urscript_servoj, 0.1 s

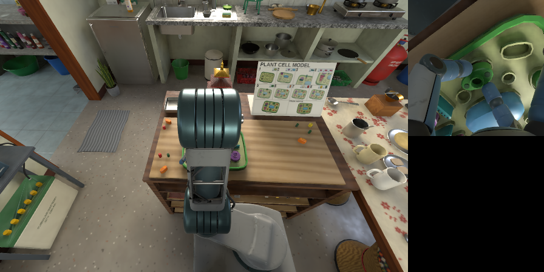R joints -69 69 10 136 0 34 -10, 390 153 64, 0 0 -100, 99 17 0, 26, tips 0 -20 158, 111 0 148, 0 25 157, -111 0 148. Torso joints 538. Base. Camera 14 163 741, 60 0 -80, 0 -100 0
servoj([-1.2020, 1.2075, 0.1678, 2.3755, -0.0001, 0.5996, -0.1761])
rq_move(213)
set_thumb([0.000, -0.020, 0.158])
set_index([0.111, 0.000, 0.148])
set_middle([0.000, 0.025, 0.157])
set_ring([-0.111, 0.000, 0.148])
set_torso([0.538])
set_base([0.000, 0.000, 0.0000])

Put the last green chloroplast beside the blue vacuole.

servoj([-1.2001, 1.2054, 0.1843, 2.3793, -0.0005, 0.5787, -0.1759])
rq_move(237)
set_thumb([0.000, -0.017, 0.156])
set_middle([0.000, 0.020, 0.156])
set_base([0.000, 0.000, 0.0002])
